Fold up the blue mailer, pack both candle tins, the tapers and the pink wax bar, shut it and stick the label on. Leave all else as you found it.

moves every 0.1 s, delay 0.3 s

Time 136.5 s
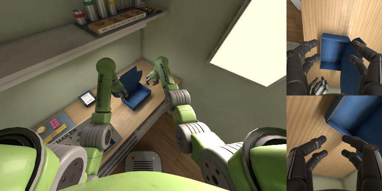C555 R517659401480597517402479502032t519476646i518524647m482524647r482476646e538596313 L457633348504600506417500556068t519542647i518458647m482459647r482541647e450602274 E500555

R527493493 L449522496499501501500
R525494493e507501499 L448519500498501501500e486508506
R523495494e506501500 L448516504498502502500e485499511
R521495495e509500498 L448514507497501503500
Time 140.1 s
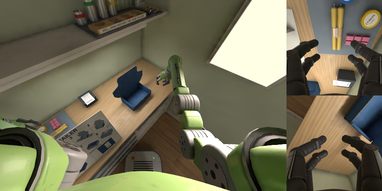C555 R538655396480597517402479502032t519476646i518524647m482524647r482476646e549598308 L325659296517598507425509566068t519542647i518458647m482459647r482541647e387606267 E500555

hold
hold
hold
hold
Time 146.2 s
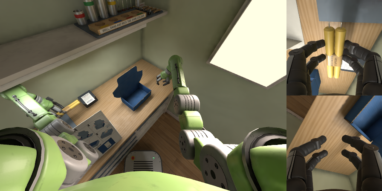C555 R538655396480597517402479502032t519476646i518524647m482524647r482476646e549598308 L357650327519598505425511566036t519527646i518474646m482473646r482527647e404605278 E500555

L556499516501517500500
L555499516501517499500
L555498516500516499500
L555498515500516500500
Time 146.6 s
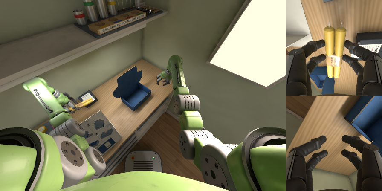C555 R538654396480597517402479502032t519476646i518524647m482524647r482476646e549598308 L379649334518598501442510581036t519527646i518474646m482473646r482527647e417605278 E500555

L555498514500513500500
L555497512500508500500
L556495509500498499500
L557494505500490499500
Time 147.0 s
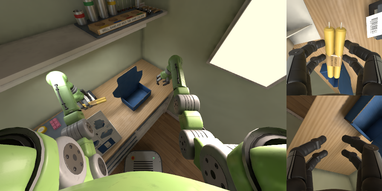C555 R538655396480597517402479502032t519476646i518524647m482524647r482476646e549598308 L401649340517598497461510592036t519527646i518474646m482473646r482527647e428606278 E500555

L557494503499485499500
L556494502499483499500e518499492
L556494503499483499500e516503495
L555495505499484499500
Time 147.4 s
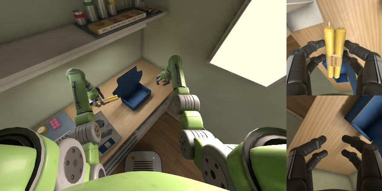C555 R538655396480597517402479502032t519476646i518524647m482524647r482476646e548598308 L424647344517598497457510590036t519527646i518474646m482473646r482527647e436605275 E500555

L551501511499486499500
L545508518500489499500
L539518526501492499500
L535523533502495499500
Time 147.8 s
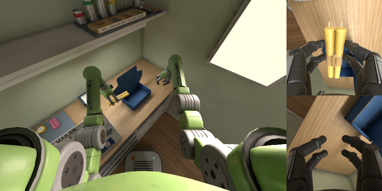C555 R538653396480596517402479502032t519476646i518524647m482524647r482476646e548597308 L446645346517598500437511577036t519527646i518474646m482473646r482527647e444604272 E500555

L533526536502496499500
L533526536503496499500
L533526535503495500500
L532527533504496500500
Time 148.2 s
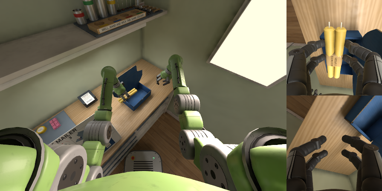C555 R538654396480596517402479502032t519476646i518524647m482524647r482476646e548597308 L462652358518598502430511570036t519527646i518474646m482473646r482527647e448607279 E500555

L523532525503497500500
L513538515
L503543506
L499543502
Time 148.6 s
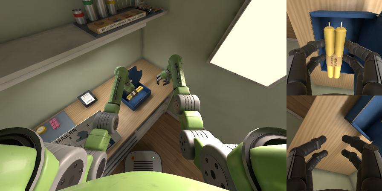C555 R538654396480596517402479502032t519476646i518524647m482524647r482476646e548598307 L476664371517598505426509567036t519527646i518474646m482473646r482527647e453610290 E500555

L497536499
L497526499
L498520499
L499516499501499500500
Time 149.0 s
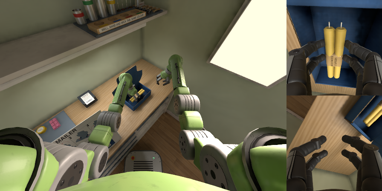C555 R538654396480596517402479502032t519476646i518524647m482524647r482476646e548598307 L478681374517598506425509566036t519527646i518474646m482473646r482527647e455615294 E500555

L499509499
L499503498501500500500
L499499499
hold
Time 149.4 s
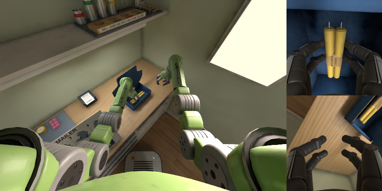C555 R538654396480596517402479502032t519476646i518524647m482524647r482476646e548598307 L478689374517598506425509565036t519527646i518474646m482473646r482527647e455617294 E500555

hold
hold
hold
L499498499
hold
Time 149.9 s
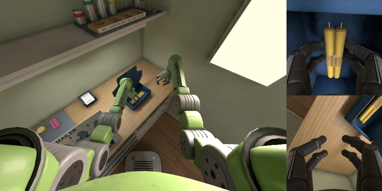C555 R538654396480596517402479502032t519476646i518524647m482524647r482476646e548597307 L478690374517598507425508566036t519527646i518474646m482473646r482527647e455618294 E500555

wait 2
L499500499t500494499i500508498m500509498r500490498
L499497499t500499500i500501500m500501500r500499500
L500478499t500501500i500499500m500499500r500501500
Re500498502 L500456498t500502500i500499500m500499500r500502500e500493499
L500443498t500502500i500498500m500498500r500502500
L497444495t500506500i500493500m500494500r500506500
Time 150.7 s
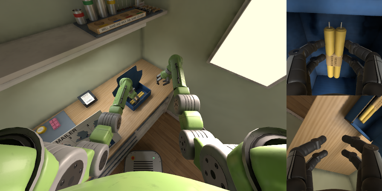C555 R538654396480596517402479502032t519476646i518524647m482524647r482476646e548597307 L477690375517598507425509566038t519527647i518474646m482472647r482528647e455618294 E500555

L490449486499498500500t500510500i500489500m500490500r500510500
L482456476499496501500i500490500
L475461468499494502500
L472463465499494502500
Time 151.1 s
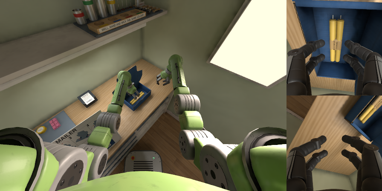C555 R538654396480596517402479502032t519476646i518524647m482524647r482476646e548597307 L477670374517598508425508566043t519530647i518471646m482470647r482530647e454614292 E500555

L472464463499494502500
L472465464499493502500
L470469468499492502500
L468476474499490502500
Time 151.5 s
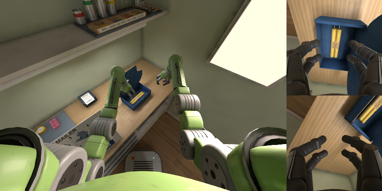C555 R538654396480596517402479502032t519476646i518524647m482524647r482476646e548597307 L468653363515598509420506560061t519538647i518462646m482462647r482538647e451611282 E500555

L464488485499486502500
L462499495499482502500
L460505501500480502500
L460506502500480503500
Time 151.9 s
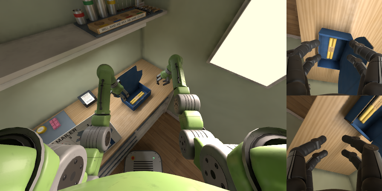C555 R538654396480596517402479502032t519476646i518524647m482524647r482476646e548597308 L456641351512599511414504551061t519539647i518462646m482462647r482539647e448606272 E500555

L460506502501480503500
L460506501501480503500
L460506501501480503500
L460505501501480503500
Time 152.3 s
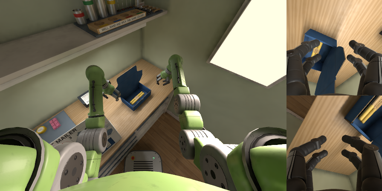C555 R538654396480596517402479502032t519476646i518524647m482524647r482476646e548597308 L440642351506599513404502526061t519539647i518462646m482462647r482539647e445606270 E500555

L461505502501480503500
L461505502502480503500
L461505502502480503500
L461505501502480502500
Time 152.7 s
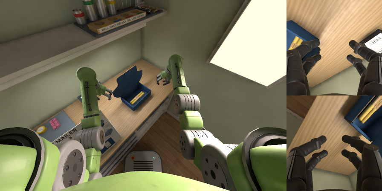C555 R538653396480596517402479502032t519476646i518524647m482524647r482476646e548597308 L423644352498599515400499498061t519539647i518462646m482462647r482539647e441607272 E500555

L459504499501480502500
L455503495501480502500
L451501491502480502500
L449500487503480502500
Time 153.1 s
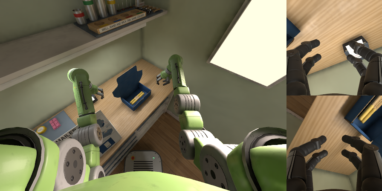C555 R538654396480596517402479502032t519476646i518524647m482524647r482476646e548597308 L407647354491598515405496470061t519539647i518462646m482462647r482539647e437608274 E500555

L447499486502480503500
L447499485502480503500
L447499486502480502500
L447499486502480502500
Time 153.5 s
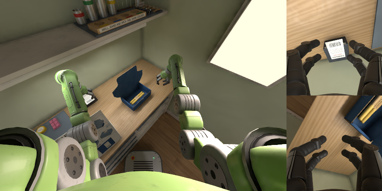C555 R538654396480596517402479502032t519476646i518524647m482524647r482476646e548597308 L387648351485598514417496444061t519539647i518462646m482462647r482539647e431607276 E500555

L447499486502480502500
L447499485503480502500
L448500484503480502500
L450503481502481503500
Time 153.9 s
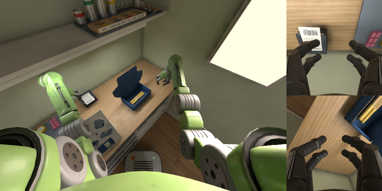C555 R538654396480596517402479502032t519476646i518524647m482524647r482476646e548597308 L365648346480597511436495423061t519539647i518462646m482462647r482539647e423606279 E500555

L454508475501483503500
L457512469501485503500
L459515466502486503500
L459515466502486503500
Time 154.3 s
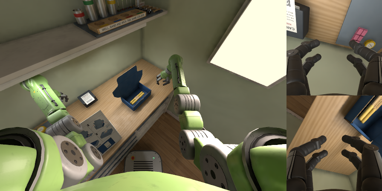C555 R538654396480596517402479502032t519476646i518524647m482524647r482476646e549597308 L343649340475597508460497408061t519539647i518462646m482462647r482539647e413603281 E500555

L459515466501486503500
L459515466501486503500
L459515467501486503500
L459516467501486503500
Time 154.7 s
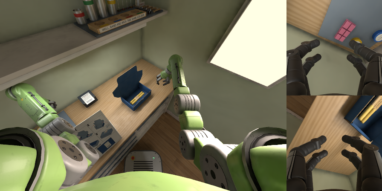C555 R538653396480596517402479502032t519476646i518524647m482524647r482476646e549597308 L325655327471596504480498402061t519539647i518462646m482462647r482539647e405603278 E500555

L462517469501487503500
L467521472501489503500
L480530482501493502500
L493537493
